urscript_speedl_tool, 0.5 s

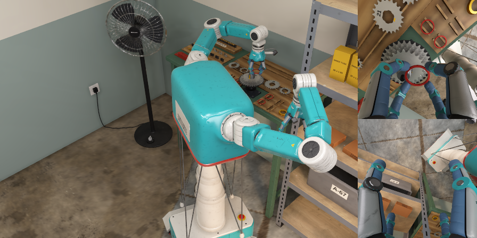R 395 1003 1113, 0 100 0, -31 0 95, 126, tips 0 -73 123, 72 0 123, 0 72 123, -72 0 123. L 337 1104 1694, 0 100 0, 64 0 -76, 40, tips 0 27 123, 26 0 123, 0 -27 123, -27 0 123. Base. Camera 1263, -4 64 77, 100 7 0

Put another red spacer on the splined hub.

speedl(in_tool([0.000, 0.000, 0.000, 0.00, 0.00, 0.00]), a=5) # right
rq_move(0) # right
set_thumb([0.000, 0.000, 0.000]) # right
set_index([0.000, 0.000, 0.000]) # right
set_middle([0.000, 0.000, 0.000]) # right
set_ring([0.000, 0.000, 0.000]) # right
speedl(in_tool([0.013, -0.060, 0.016, 0.00, 0.00, 0.00]), a=5) # left
rq_move(205) # left
set_thumb([0.000, 0.000, 0.000]) # left
set_index([0.000, 0.000, 0.000]) # left
set_middle([0.000, 0.000, 0.000]) # left
set_ring([0.000, 0.000, 0.000]) # left
set_base([0.000, 0.000, 0.000])
